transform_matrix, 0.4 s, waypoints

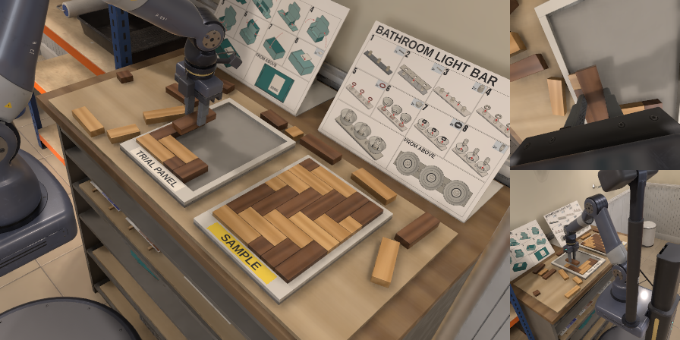R 501 -42 79, 0 12 -99, 1 -99 -12, 34. Base. Camera -100 -798 741, 56 51 -65, 72 -69 8
matrix: 1.000 0.013 0.001 0.501 0.013 -0.993 0.116 -0.042 0.003 -0.116 -0.993 0.079; gripper: 0.034
base: 0.000 0.000 0.000

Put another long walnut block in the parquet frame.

matrix: 1.000 -0.002 0.002 0.497 -0.003 -0.994 0.108 -0.051 0.002 -0.108 -0.994 0.076; gripper: 0.000
